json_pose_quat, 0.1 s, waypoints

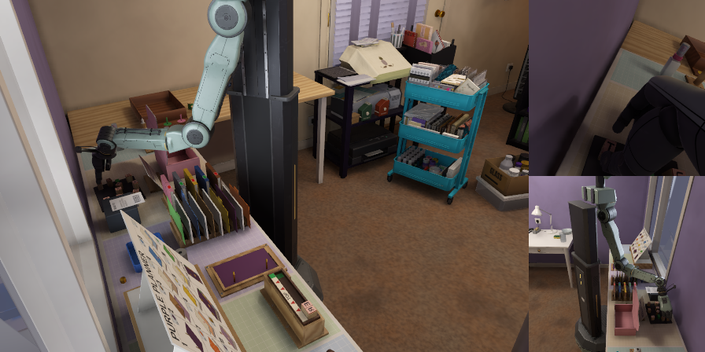R 211 -607 62, 20 -19 -96, -68 -73 0, 18, tips 20 31 148, 20 82 150, 8 52 89, -13 48 79. Base. Camera 1169 617 888, -77 -37 -52, -42 91 -4
{"arm": {"position": [0.211, -0.607, 0.062], "rotation": [0.051, 0.921, -0.363, 0.129], "gripper": 0.018, "thumb": [0.020, 0.031, 0.148], "index": [0.020, 0.082, 0.150], "middle": [0.008, 0.052, 0.089], "ring": [-0.013, 0.048, 0.079]}, "base": [0.000, 0.000, 0.000]}

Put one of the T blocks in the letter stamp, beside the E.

{"arm": {"rotation": [0.054, 0.921, -0.361, 0.133], "gripper": 0.017, "thumb": [0.020, 0.030, 0.148], "ring": [-0.013, 0.049, 0.079]}, "base": [0.000, 0.000, 0.001]}
